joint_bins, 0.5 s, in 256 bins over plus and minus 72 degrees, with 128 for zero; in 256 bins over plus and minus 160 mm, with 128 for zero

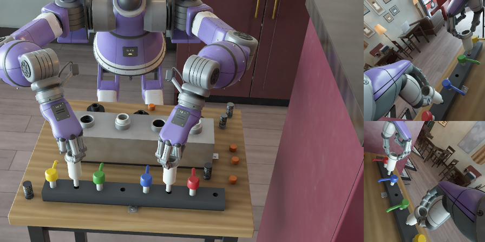R joints 123 35 -63 75 75 -78 9, 670 -144 977, 0 0 -100, 87 49 0, 26, tips 15 27 124, 24 67 125, 6 67 125, -10 41 58. L joints 130 26 -74 63 83 -70 3, 698 94 977, 0 0 -100, -84 55 0, 26, tips 15 -26 125, 24 -66 125, 7 -67 125, -10 -41 59. Torso joints 289. Base. Camera 1559 -3 1789, -77 11 -63, 9 99 5

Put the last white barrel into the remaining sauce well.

143 137 131 151 138 112 146 29 128 128 128 128 128 128 128 128 128 128 129 126 144 140 128 158 136 114 149 31 128 127 127 128 128 128 128 128 128 128 127 126 124 128 128 128
